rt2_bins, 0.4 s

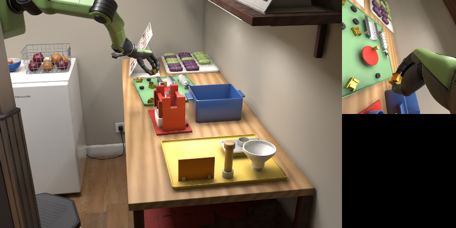R 406 -564 184, 4 -53 -85, 96 -21 17, 23, tips 15 29 124, 21 66 125, 4 66 125, -13 61 122. Base. Camera -1259 -1345 763, 85 35 -40, 38 -93 -1

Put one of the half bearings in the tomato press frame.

0 131 88 110 148 138 170 237 128 130 127 128 127 128 128 127 128 128 128 128 128 128 128
